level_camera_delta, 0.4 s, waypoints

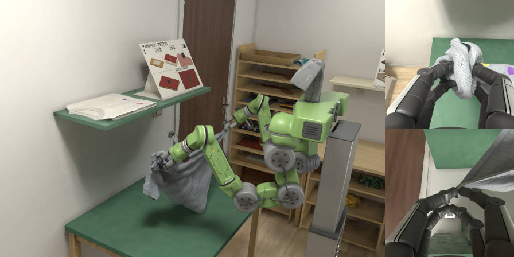R 221 664 1977, -64 67 37, -51 -1 -86, 0, tips 18 7 143, 18 22 144, -18 4 147, -18 -5 147. L -93 663 1442, -64 67 38, 51 0 86, 3, tips 17 30 146, 18 11 139, -18 10 141, -18 29 145. Base. Camera 1854, 2 33 94, 100 -5 0

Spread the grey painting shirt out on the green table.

R501500500500500500500t500522483i500462479m500458465r500542465 L501499499500500500497t501469488i500527477m500529475r500459481 B500500500
